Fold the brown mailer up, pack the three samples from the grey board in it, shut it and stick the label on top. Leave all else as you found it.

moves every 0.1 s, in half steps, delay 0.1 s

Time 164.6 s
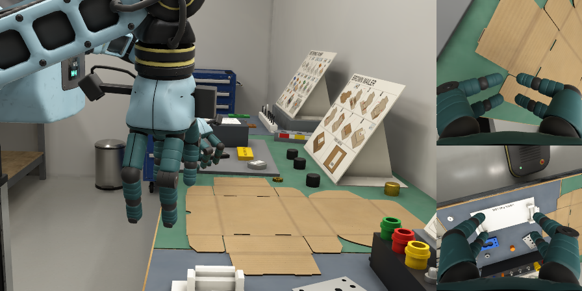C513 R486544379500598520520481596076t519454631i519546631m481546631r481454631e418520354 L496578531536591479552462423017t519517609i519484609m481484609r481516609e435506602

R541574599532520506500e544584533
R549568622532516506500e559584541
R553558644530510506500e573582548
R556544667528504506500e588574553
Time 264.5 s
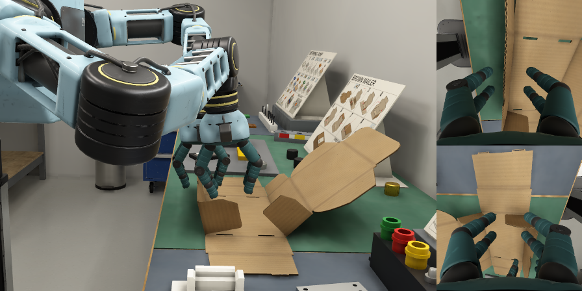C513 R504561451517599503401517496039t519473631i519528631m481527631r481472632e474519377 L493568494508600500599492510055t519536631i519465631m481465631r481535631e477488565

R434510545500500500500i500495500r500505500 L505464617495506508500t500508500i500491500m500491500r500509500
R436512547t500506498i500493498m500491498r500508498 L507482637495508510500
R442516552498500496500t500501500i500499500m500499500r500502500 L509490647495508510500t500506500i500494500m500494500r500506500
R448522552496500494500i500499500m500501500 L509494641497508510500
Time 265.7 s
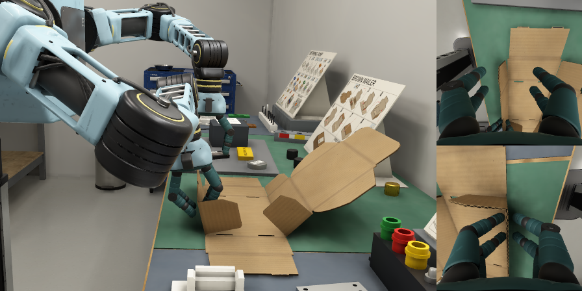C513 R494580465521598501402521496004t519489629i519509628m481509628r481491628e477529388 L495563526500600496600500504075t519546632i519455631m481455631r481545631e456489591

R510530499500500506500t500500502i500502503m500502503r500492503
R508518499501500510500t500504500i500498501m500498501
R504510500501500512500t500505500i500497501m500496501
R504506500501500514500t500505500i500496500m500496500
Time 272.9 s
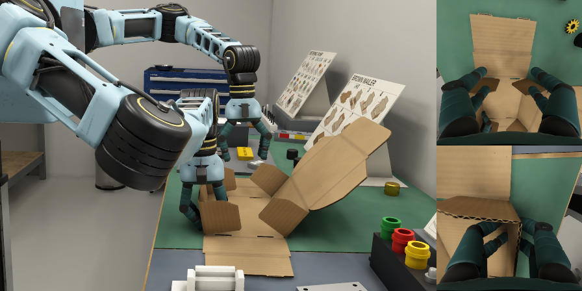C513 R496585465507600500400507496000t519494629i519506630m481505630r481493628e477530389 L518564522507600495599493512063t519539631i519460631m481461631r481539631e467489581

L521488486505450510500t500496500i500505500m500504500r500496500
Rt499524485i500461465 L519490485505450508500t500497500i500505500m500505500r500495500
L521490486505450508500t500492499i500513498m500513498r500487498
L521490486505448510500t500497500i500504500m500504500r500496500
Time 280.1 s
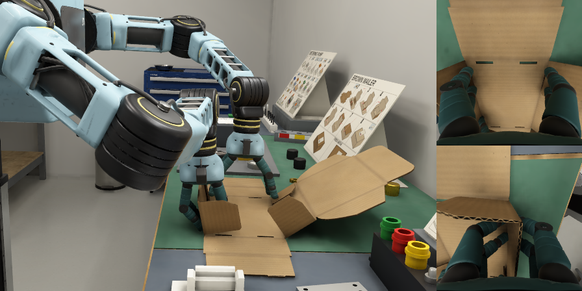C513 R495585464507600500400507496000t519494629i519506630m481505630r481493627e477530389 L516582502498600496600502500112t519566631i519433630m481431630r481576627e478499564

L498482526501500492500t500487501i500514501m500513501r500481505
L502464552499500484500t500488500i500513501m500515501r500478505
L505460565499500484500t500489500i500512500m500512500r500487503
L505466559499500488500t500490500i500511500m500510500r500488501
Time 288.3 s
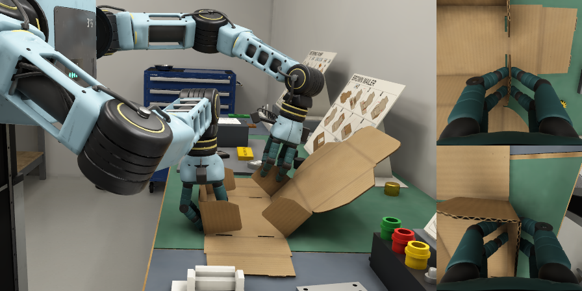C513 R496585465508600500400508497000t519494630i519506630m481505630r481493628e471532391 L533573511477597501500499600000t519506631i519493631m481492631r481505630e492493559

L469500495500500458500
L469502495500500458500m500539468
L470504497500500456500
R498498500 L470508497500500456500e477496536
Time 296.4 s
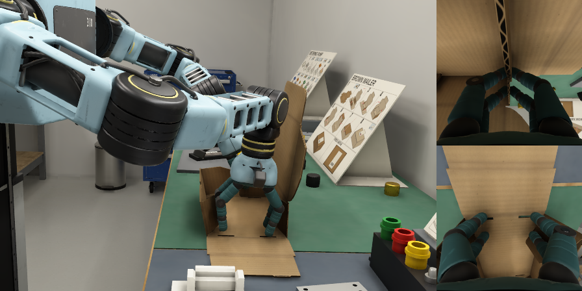C513 R515582458492600503400492497078t519452632i519546632m481549631r481450631e476524393 L522577510549587500500501600000t518505630i519494631m481494630r481506630e472518583

Rm500519494r500483494 Lt500473482i500540464m500536471
R498498500t500506500i500495500m500501499r500497499
R501490470501500508500t500512500i500489500m500488501r500510500
R502482440500500516500t500511500i500489500m500485502r500511500
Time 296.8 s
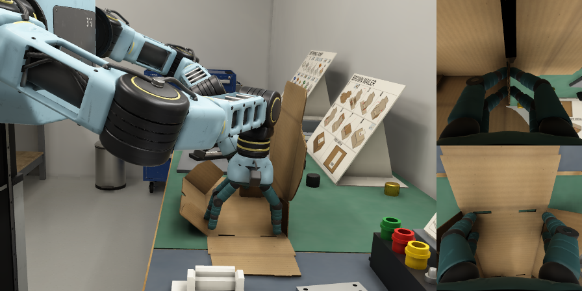C513 R515583461494600503400494497099t519443632i519558632m481567630r481437631e476524394 L522577511549587500499501600000t519505630i519494631m481494630r481506630e472518583

R503478425t500511499i500490499m500485501r500512500
R500480434501500506500t500511500i500490500m500488501r500511500
R499482446500500498500t500512500i500489500m500489500r500511500
R498482454499500494500t500512500i500488500m500489500r500511500
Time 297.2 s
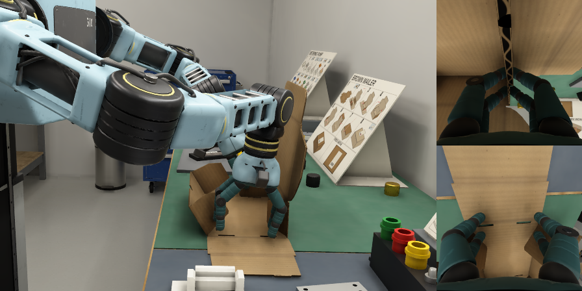C513 R515580452488599503401488497075t519456631i519546631m481550631r481450631e475522389 L522577510549587500499501600000t519505630i519494631m481494630r481506630e472518583

R498472460t500512500i500489500m500489500r500511500
R499456466500500496500t500505500i500489500m500489500r500511500
R498424476t500504500i500495500m500489500r500512500
R499400486500500498500i500495500m500495500r500505500
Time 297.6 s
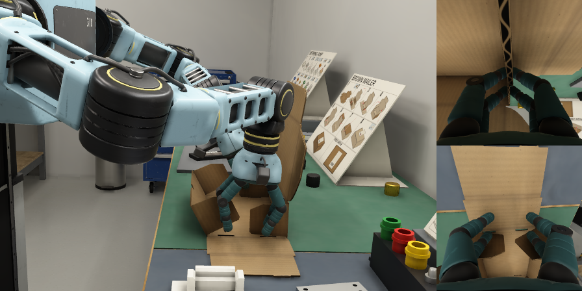C513 R515576445491600503400491497048t519469631i519534631m481538632r481463631e472520383 L522577510549587500500501600000t519505630i519494631m481494630r481506630e472518583

R497414494m500495500r500505500
R498446498t500503499i500494499m500496499r500504499
Rt500507499i500490498m500490498r500510498
Rt500499500i500501500m500498500r500501500
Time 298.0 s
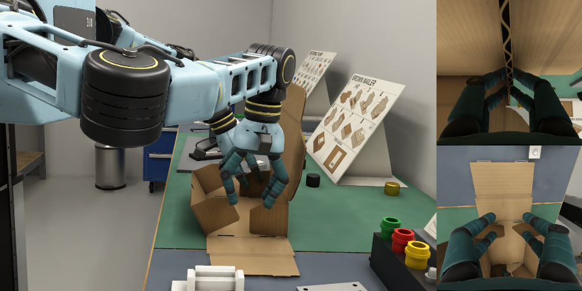C513 R515563443492600503400492497041t519471631i519529631m481531631r481470631e473515381 L522577510549587500500501600000t519505630i519494631m481494630r481506630e472518583

Rt500498500i500503500
hold
R498500498500508500500t500501500i500500501m500499500r500501500
R498500500498524498500i500499500
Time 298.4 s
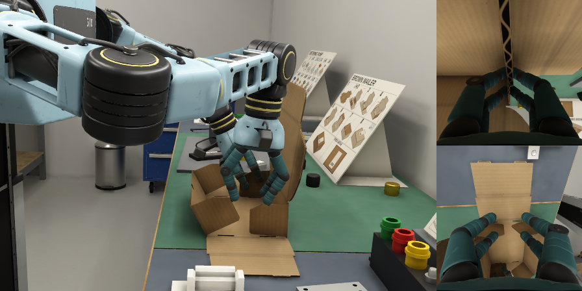C513 R515562443492600503400492497040t519472631i519528631m481528631r481472631e473515381 L522577510549587500500501600000t519505630i519494631m481494630r481506630e472518583

R498500500498538498500
R498500500498548498500i500499500
R498500500498550498500
R498500500498552498500
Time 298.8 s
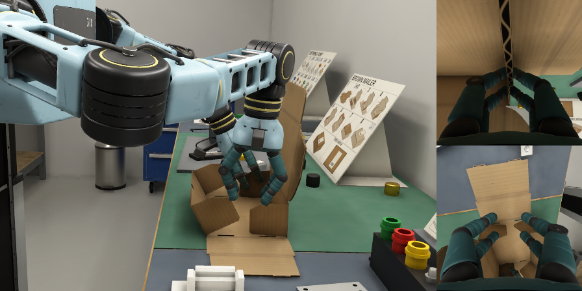C513 R515562443493600503401492513038t519473631i519527631m481527631r481473631e473515381 L522577510549587500500501600000t519505630i519494631m481494630r481506630e472518583

R498500502498552498500
R498500502498552498500
R498500502498552498500
R498500500498552498500
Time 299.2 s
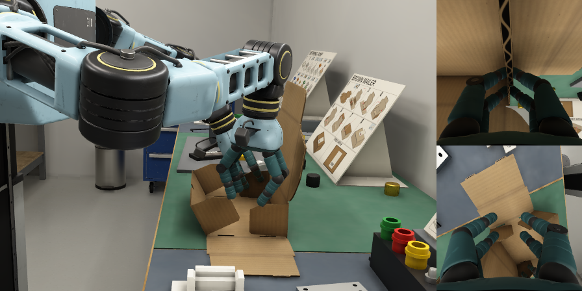C513 R515562444495600504409494541037t519473631i519527631m481527631r481473631e472516381 L522577510549587500500501600000t519505630i519494631m481494630r481506630e472518583

R498500500498552498500 Li500540463m500536472
R498500500496552498500
R498500500496552500500
R496500500498552500500
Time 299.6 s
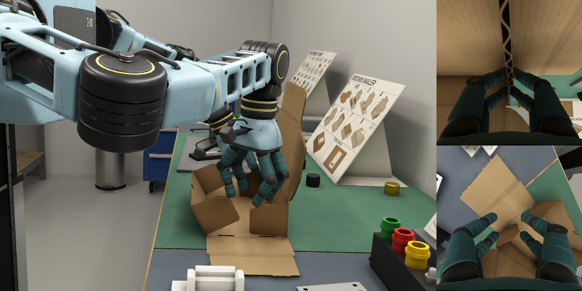C513 R515563444497600503427496568037t519473631i519527631m481527631r481473631e472517381 L522577510549587500500501600000t519505630i519494631m481494630r481506630e472518583

R496500500498552498500
R496502500498552498500
R498502502496552498500
R496502504498552498500
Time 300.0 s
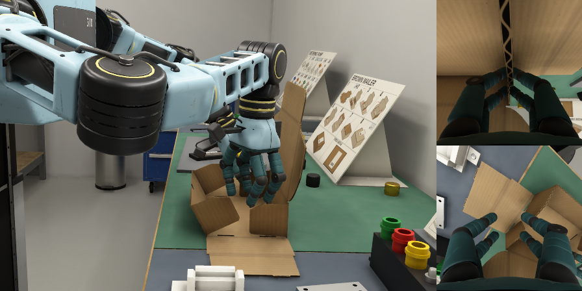C513 R515563444498600503446497584037t519473631i519527631m481527631r481474631e472518381 L522577510549587500500501600000t519505630i519494631m481494630r481506630e472518583

R495504513498552498500
R495508527498552498500
R494514543498548498500
R493522555498544498500
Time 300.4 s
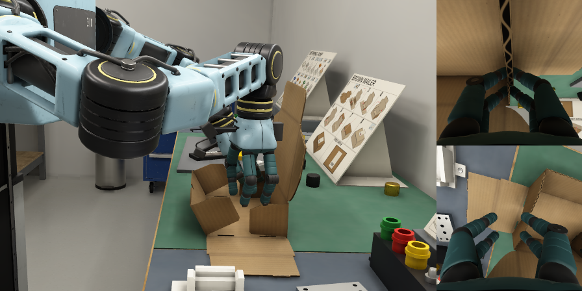C513 R515563446500600502472498596037t519473631i519527631m481527631r481474631e472519382 L522577510549587500500501600000t519505630i519494631m481494630r481506630e472518583

R493530551498536498500t500501500i500497499m500498499r500502499
R494538539498524500500t500506499i500489498m500490498r500510498
R494542521500514500500t500504500i500495500m500495500r500504500
R497546510t500504501i500496501m500497501r500503501
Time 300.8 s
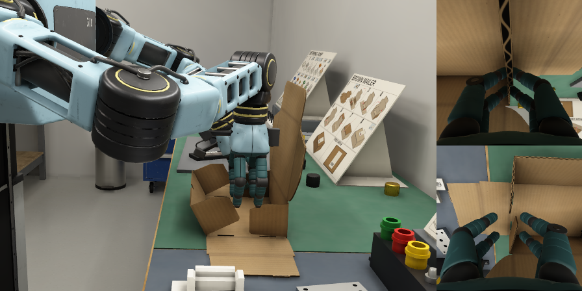C513 R514569454500600500495500600029t519476630i519521630m481522630r481478630e475522389 L522577510549587500500501600000t519505630i519494631m481494630r481506630e472518583

R498540502t500503501i500499501m500498501r500502501
R498526500t499500500i500499500m500499500r500501500
Rt500506498i500490497m500490497r500510497
Rt500501500i500499500m500499500r500501500
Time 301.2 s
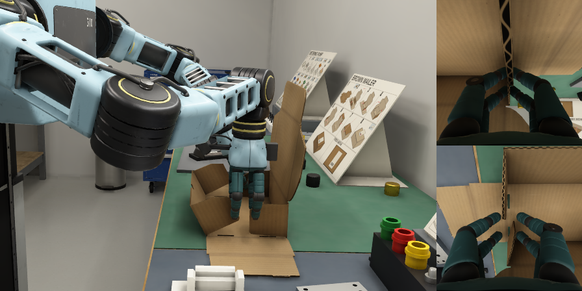C513 R514575455500600500496500600024t518479631i519519631m481520631r481480631e474524389 L522577510549587500500501600000t519505630i519494631m481494630r481506630e472518583

R498500498t500504499i500494498m500495499r500505499
Rt500509497i500488495m500488496r500512496
Rt500515494i500479490m500479491r500520491
Rt500513495m500481491r500518491
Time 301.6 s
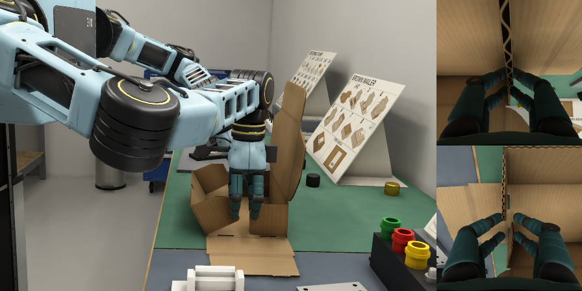C513 R514575455500600500496500600006t518487629i519509628m481511628r481490628e474524389 L522577510549587500500501600000t519505630i519494631m481494630r481506630e472518583

Rt500509497i500487495m500485493r500513494
Ri500489495
hold
Ri500488494r500513494
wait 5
R498498498
R502502496
R508510495 Lt500473483i500540462
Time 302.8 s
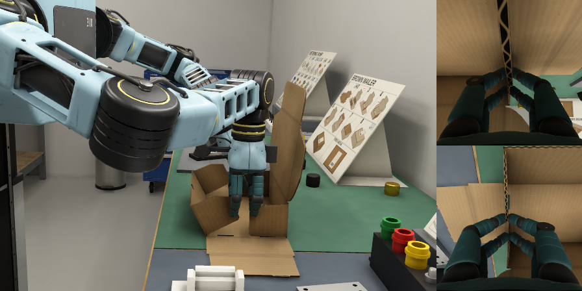C513 R514575455500600500496500600000t518491628i519505627m481507628r481493627e474524389 L522577510549587500500501600000t519506630i519494631m481494630r481506630e472518583

R511516493
R515522492
R515528492
R518534494
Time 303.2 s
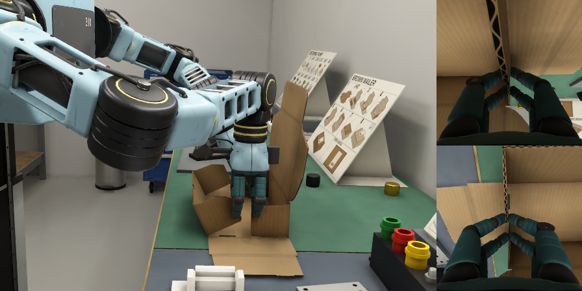C513 R516576454501600500496500600000t518491628i519504627m481507628r481494627e474525390 L522577510549587500500501600000t519505630i519494630m481494630r481506630e473518582

R516536496
R514536497
R510532497
hold
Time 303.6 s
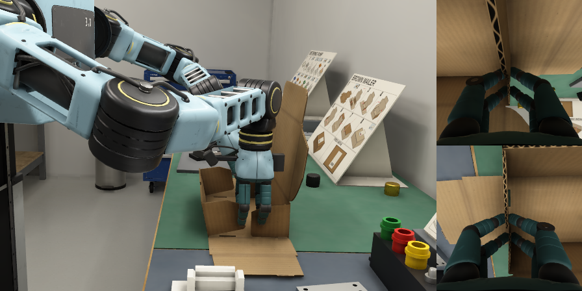C513 R518579454501600500496500600000t518491628i519504627m481507627r481494627e474525391 L522577510549587500500501600000t519505630i519494630m481494630r481506630e473518582

R504520496
hold
hold
R504520496
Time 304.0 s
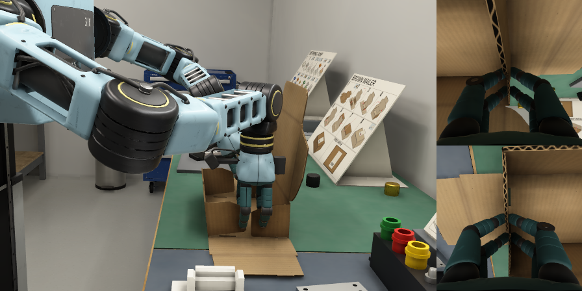C513 R518580454501600501496500600000t518491628i519505627m481507627r481494627e474526391 L522577510549587500500501600000t519505630i519494630m481494630r481506630e473518582

R504522496
R506524497
R506524497
hold
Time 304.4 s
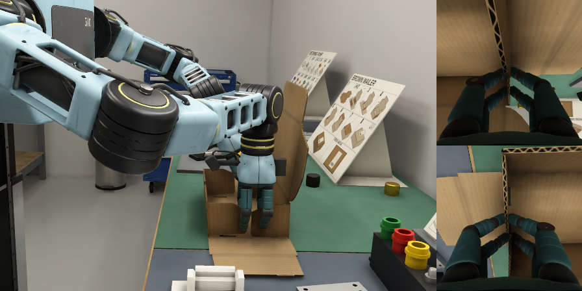C513 R519581454501600501496499600000t518491628i519505627m481507627r481494627e474526391 L522577510549587500500501600000t519505630i519494630m481494630r481506630e473518582

hold
R502516496
hold
R502516496
hold
Lt500486493i500525485m500520489r500478487
L502502500t500499500i500499500m500501500r500499500
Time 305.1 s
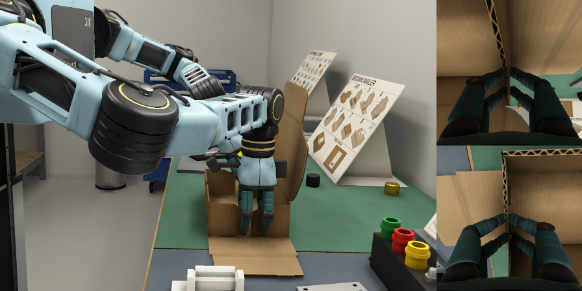C513 R519582454501600501496499600000t518491628i519505627m481507627r481494627e474526392 L522577510549587500500501600000t519506630i519493631m481493631r481507630e473518582

Lt500502500i500498500m500498500r500502500
L502500500t500504500i500496500m500496500r500504500
Lt500511500i500491500m500490500r500510500
L502498498t500522500i500479499m500478499r500522500
L492484499t500517500i500483500m500483500r500517500
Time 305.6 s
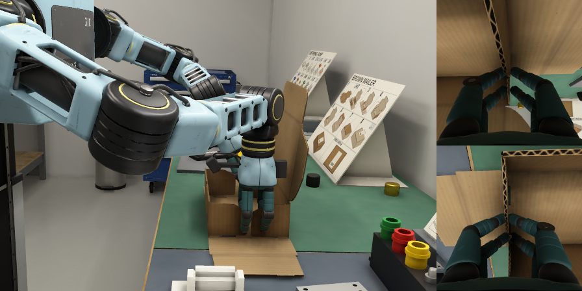C513 R519582454501600501496499600000t518491628i519505627m481507627r481494627e474526392 L522577510549587500500500600007t519511631i519488631m481489631r481511631e473518582

L476458498i500490500m500490500
L464440499500500504500t500499500i500501500m500501500r500499500
L462436498501500508500i500503500r500497500
L470448497500498518500m500502500
